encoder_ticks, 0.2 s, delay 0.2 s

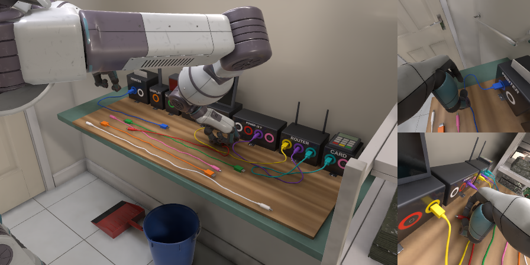R joints 96 27 -127 94 -129 79 -22, 703 -187 11, 19 5 -98, 35 -94 2, 0, tips 25 46 132, 30 70 133, 9 54 84. L joints 102 47 -124 108 -124 93 -8, 630 353 110, 27 5 -96, 12 -99 -2, 13, tips 24 -35 133, 26 -82 135, 9 -54 93. Torso joints 557. Base. Camera -223 -839 730, 66 55 -51, 64 -77 0
3138,2360,601,3114,577,2948,1792,0,25,46,132,30,70,133,9,54,84,3211,2588,639,3280,639,3101,1953,13,24,-35,133,26,-82,135,9,-54,93,557,0,0,2048

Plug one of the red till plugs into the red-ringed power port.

3158,2345,609,3124,630,3040,1817,0,26,53,128,29,63,130,9,54,79,3211,2588,639,3281,638,3101,1953,13,24,-34,133,26,-82,136,9,-54,93,557,0,0,2048
